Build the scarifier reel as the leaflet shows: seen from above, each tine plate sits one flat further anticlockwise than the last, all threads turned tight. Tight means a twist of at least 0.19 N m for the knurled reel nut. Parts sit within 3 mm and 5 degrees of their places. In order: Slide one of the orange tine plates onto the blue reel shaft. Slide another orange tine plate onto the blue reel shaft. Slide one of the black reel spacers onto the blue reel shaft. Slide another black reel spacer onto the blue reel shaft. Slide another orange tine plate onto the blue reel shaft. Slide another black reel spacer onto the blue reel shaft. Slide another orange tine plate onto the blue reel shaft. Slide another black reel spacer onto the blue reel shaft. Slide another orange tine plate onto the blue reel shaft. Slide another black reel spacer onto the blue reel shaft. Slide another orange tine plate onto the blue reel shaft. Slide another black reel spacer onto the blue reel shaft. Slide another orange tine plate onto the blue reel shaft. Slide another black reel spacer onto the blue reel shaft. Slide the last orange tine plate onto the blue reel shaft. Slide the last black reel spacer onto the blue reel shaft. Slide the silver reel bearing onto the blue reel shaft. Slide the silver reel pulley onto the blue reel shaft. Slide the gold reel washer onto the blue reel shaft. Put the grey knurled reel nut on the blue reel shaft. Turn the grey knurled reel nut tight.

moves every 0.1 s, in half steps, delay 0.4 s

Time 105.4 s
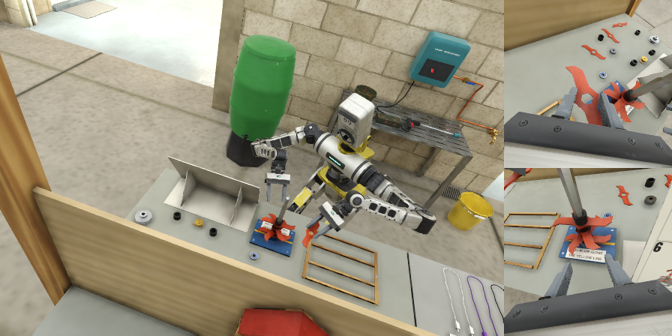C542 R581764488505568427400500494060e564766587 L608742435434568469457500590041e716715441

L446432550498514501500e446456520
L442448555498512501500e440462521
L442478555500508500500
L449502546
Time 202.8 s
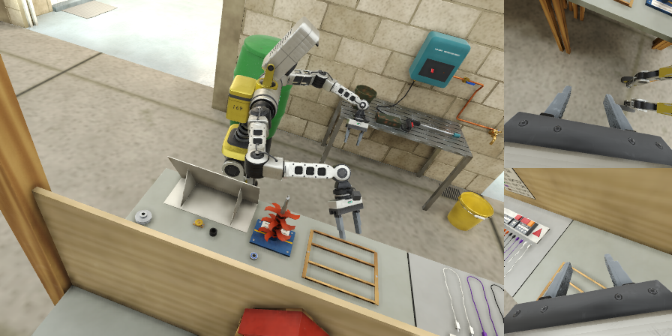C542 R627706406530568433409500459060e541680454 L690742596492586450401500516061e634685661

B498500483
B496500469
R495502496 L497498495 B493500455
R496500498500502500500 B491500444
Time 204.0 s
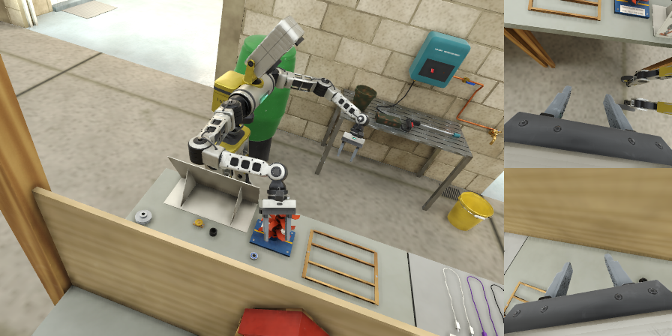C542 R557706392508568428401500488060e488680463 L672743556478587455410500544061e637685634

R504500500 L503500501 B497500476
B498500490
R506500501 L502500503
hold
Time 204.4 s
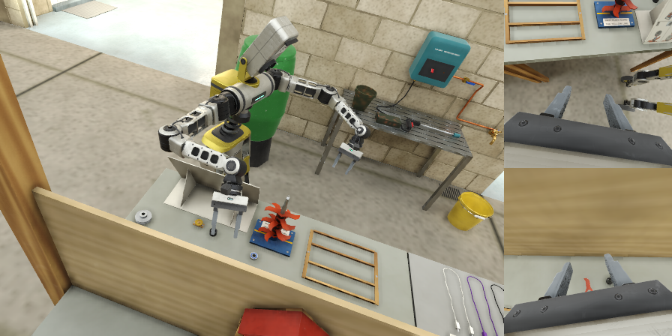C542 R517706392495568427400500507060e463680474 L660743532470587460420500560061e641685615

hold
hold
hold
hold
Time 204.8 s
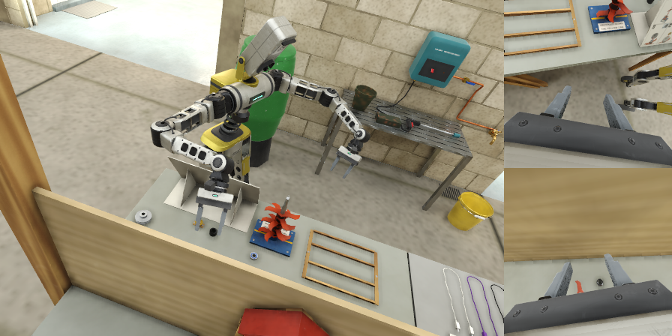C542 R508706393492568427401500511060e457680477 L657743527468587461423500564061e641685611

R500520500500502500500
R498544501500506500500
R497570499500510500500
R497592499500512500500
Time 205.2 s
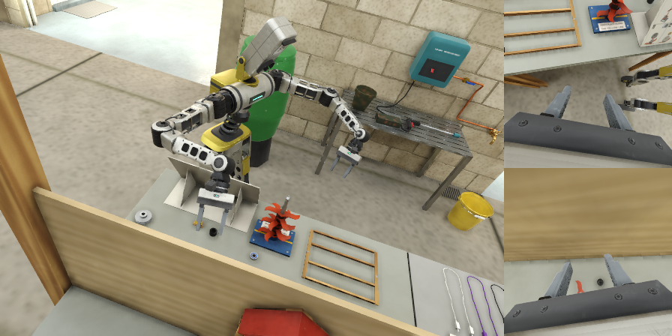C542 R509706393492568427401500511060e457680477 L657743527468587461423500564061e641685611

R497604499500514500500
R497606502500516500500
R497606502500514500500
R497606502500514500500
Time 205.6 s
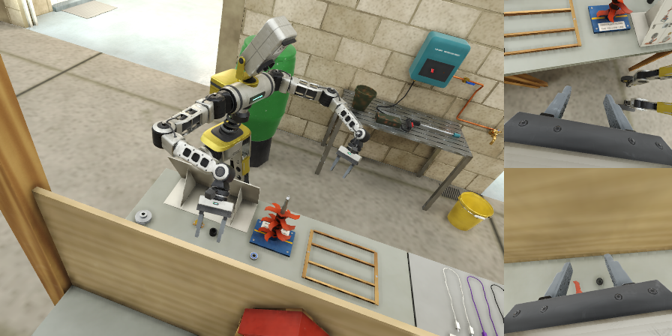C542 R508717393488568428401500517060e458681477 L657743527468587461423500564061e641685611

R497606502500514500500
R497606502500514500500e552518477
R497606502500516500500
R497602499499516498500
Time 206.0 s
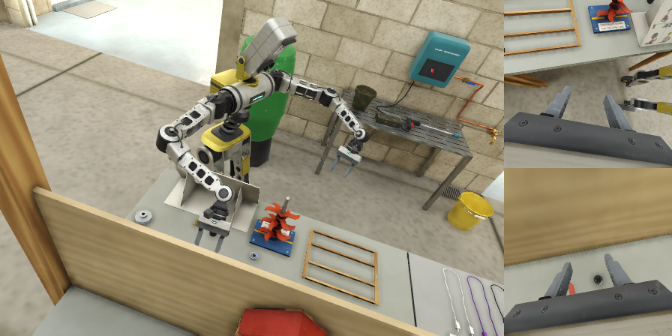C542 R507741393479568430404500528060e462683474 L657743527468587461423500564061e641685611

R497598502500512500500
R498584501500510500500
R499560503500508500500
R499538503502506499500
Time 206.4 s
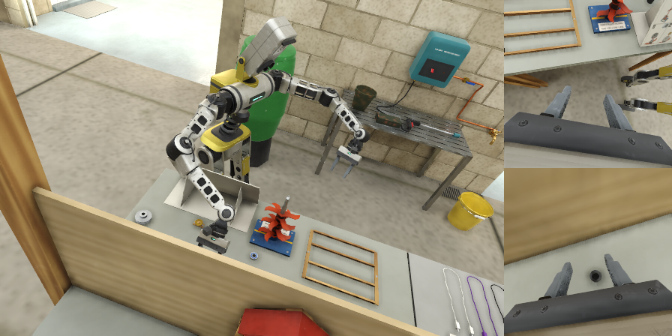C542 R507765394471568433408500539060e473688469 L657743527468587461423500563061e641685611

R498518501
hold
hold
R501518502
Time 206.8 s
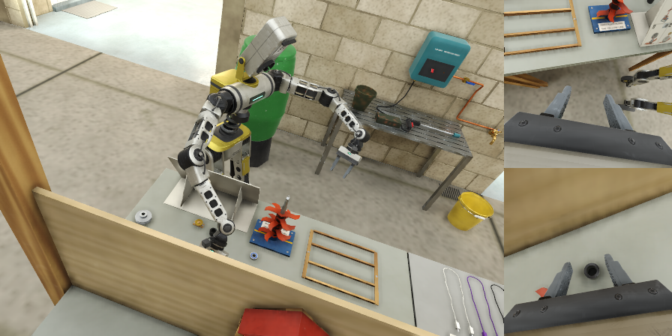C542 R506781394466568435411500545060e484697468 L657743527468587461423500563061e641685611

R501536502
R503540501
R500532500
R500518500
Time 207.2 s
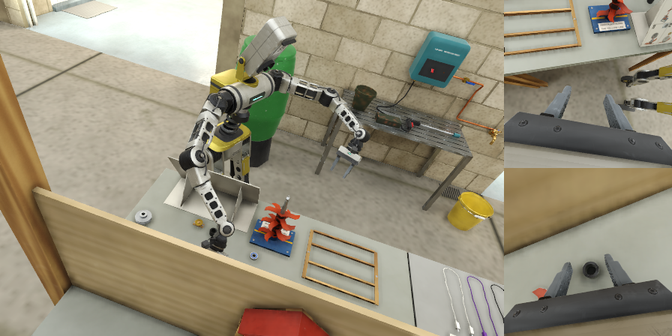C542 R506783394466568435411500546060e486698468 L657743527468587461423500563061e641685611

hold
hold
R500500500500500500460
R500500500500500500460
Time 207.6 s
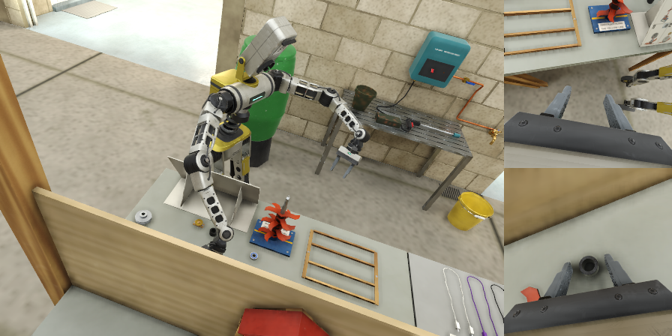C542 R506791394466568435411500546060e490703469 L657743527468587461423500564061e641685611

R500500500500500500460
R500500500500500500467
hold
hold
hold
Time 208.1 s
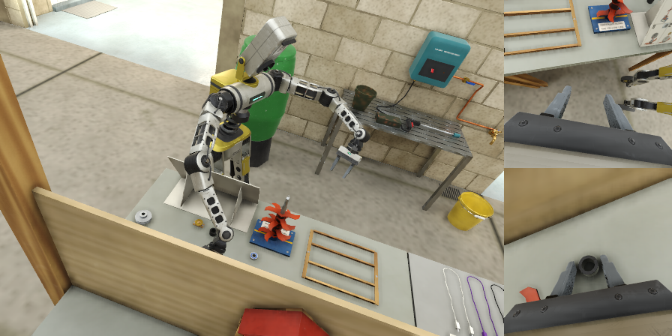C542 R506791394466568435411500546033e490704469 L657743527468587461423500564061e641685611

hold
R501482502
R501458502
R505430504500494500500
R514414510500486500500e448440497
R523418521500478500500e441448504
R531432527498470501500e443464510
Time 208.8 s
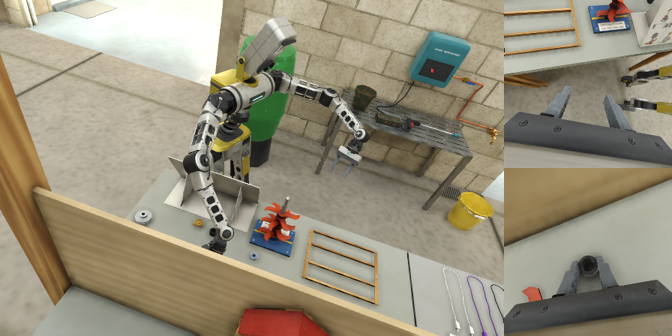C542 R506789394466568435411500546033e489703468 L657743527468587461423500564061e641685611

R535450530498464501500
R535462530500464500500
R535466530500464500500
R536466531500464500500
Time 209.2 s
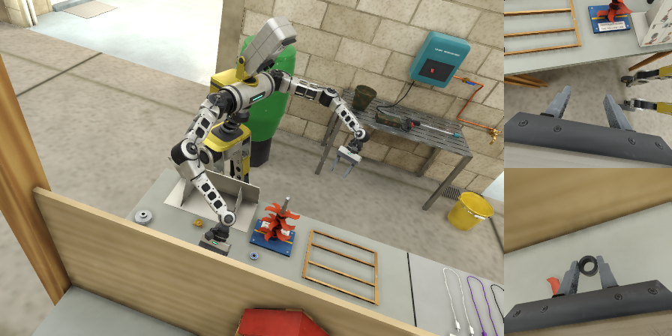C542 R510771398475568431406500534033e478691468 L657743527468587461423500564061e641685611

R536466531500464500500
R536466531500464500500
R536466531500464500500
R536466531502464499500
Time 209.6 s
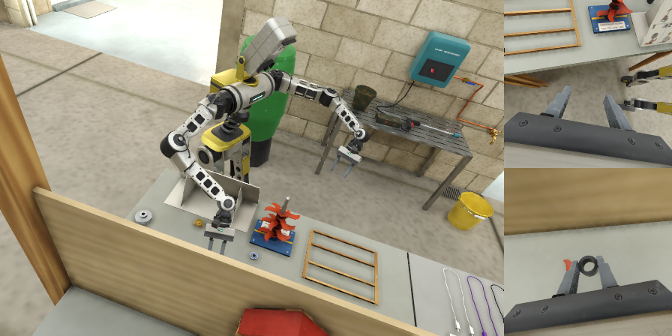C542 R518762405495568427400500507033e467687472 L657743527468587461423500564061e641685611

R536466531502464499500
R535466533500464500500
R536466534500466500500
R537466533500466500500
